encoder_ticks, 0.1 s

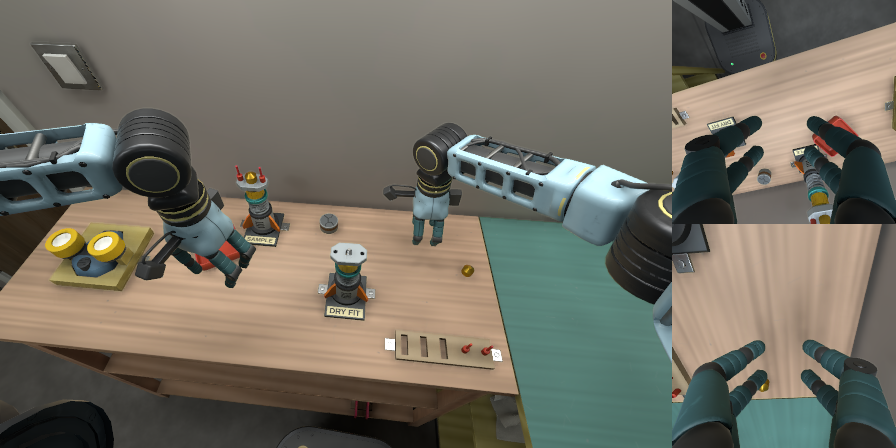R joints 82 16 -102 62 86 -78 47, 562 -117 930, 0 -11 -99, 100 0 0, 38, tips 18 -27 131, 19 27 131, -19 27 131, -19 -27 131. L joints 102 72 -103 136 91 -86 -40, 346 232 1056, 0 0 -100, 23 97 0, 46, tips 19 31 131, 19 -31 131, -19 -31 131, -19 31 131. Torso joints 791. Base. Camera 128 13 1483, 60 9 -79, 15 -99 0
2981,2233,888,2751,3022,1158,2585,38,18,-27,131,19,27,131,-19,27,131,-19,-27,131,3208,2869,877,3591,3088,1067,1588,46,19,31,131,19,-31,131,-19,-31,131,-19,31,131,791,0,0,2048

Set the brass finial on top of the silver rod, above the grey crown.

2998,2335,876,2830,3026,1205,2231,38,18,-27,131,19,27,131,-19,27,131,-19,-27,131,3211,2869,880,3591,3092,1064,1588,46,19,31,131,19,-31,131,-19,-31,131,-19,31,131,789,0,0,2048
